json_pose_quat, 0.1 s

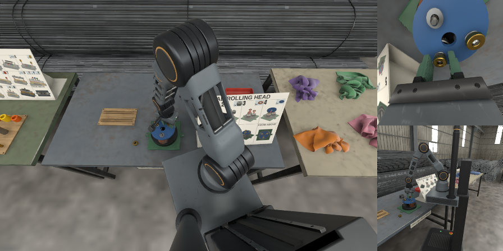R 380 114 117, -1 0 -100, 72 69 0, 34. Base. Head -20 63. Camera 0 145 800, 43 -16 -89, -34 -94 0
{"arm": {"position": [0.380, 0.114, 0.117], "rotation": [0.003, -0.394, -0.919, 0.001], "gripper": 0.034}, "base": [0.000, 0.000, 0.000], "head": [-0.351, 1.095]}

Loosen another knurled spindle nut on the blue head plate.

{"arm": {"rotation": [0.003, -0.618, -0.786, 0.000]}, "head": [-0.350, 1.092]}
